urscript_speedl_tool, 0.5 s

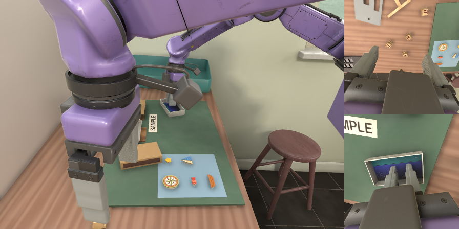R 15 433 839, -9 98 -18, -36 14 92, 20. L -66 234 223, 0 100 0, 18 0 98, 94. Base. Camera 466, 2 51 86, 100 -5 0

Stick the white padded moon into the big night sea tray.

speedl(in_tool([0.013, -0.018, -0.044, 0.00, 0.00, 0.02]), a=5) # right
rq_move(201) # right
speedl(in_tool([0.000, 0.000, 0.000, 0.00, 0.00, 0.00]), a=5) # left
rq_move(0) # left
set_base([0.000, 0.000, 0.000])
